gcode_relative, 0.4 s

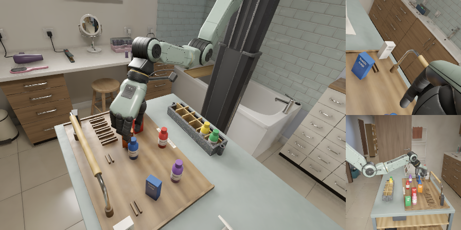R 762 188 128, -1 0 -100, 88 47 -1, 20, tips 20 29 148, 20 84 151, 8 52 89, -14 48 80. Base. Camera 966 550 527, -57 -55 -61, -75 65 12

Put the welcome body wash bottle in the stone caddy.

G91 G1 X0.3 Y0.6 Z-6.2 A0.0 B0.0 C0.0 S19.9
